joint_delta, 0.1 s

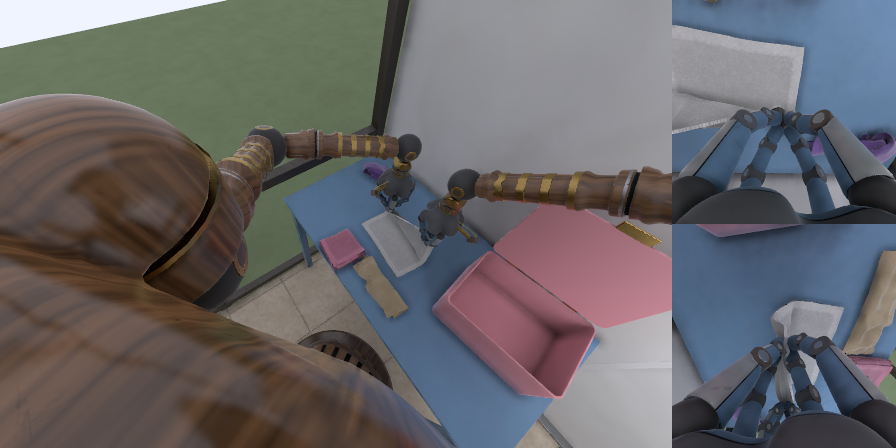R joints 15 95 -125 97 91 -55 -35, 625 9 924, 0 1 -100, -42 91 1, 0, tips 0 -9 183, 16 3 182, 2 10 184, -13 -3 181. L joints 44 66 -97 92 66 -84 -14, 694 198 902, 0 0 -100, -43 90 0, 7, tips 0 13 179, 16 -2 180, 0 -13 179, -14 -1 180. Torso joints 458. Base. Head 35 58. Camera 95 41 1684, 43 30 -85, 57 -82 0

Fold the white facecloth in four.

R500490497484496502489500t500515492i482496490m498480490r516503491 L489495501479494509492493t500491495i485502492m500512493r514501492 B500500500 E499500
